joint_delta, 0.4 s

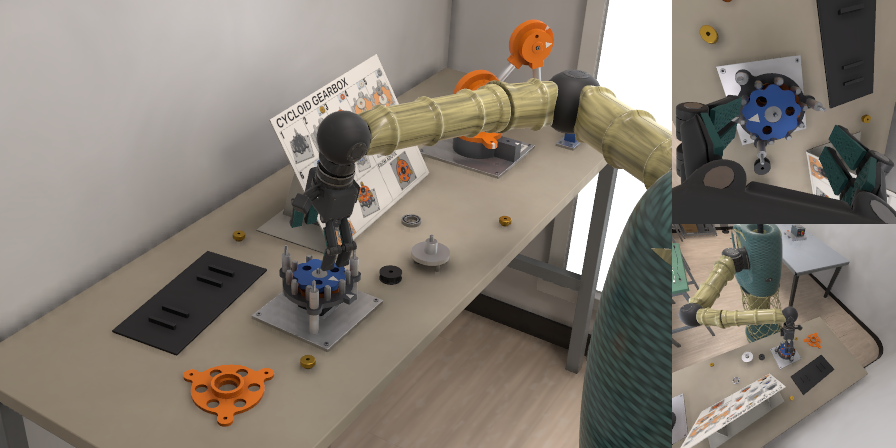R joints 87 40 96 110 75 91 2, 748 -94 997, 24 -2 -97, 89 -39 23, 106. Torso joints 661. Base. Camera -121 1034 1888, 51 -69 -51, -80 -60 1

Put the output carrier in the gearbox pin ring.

R458520518601261496960503
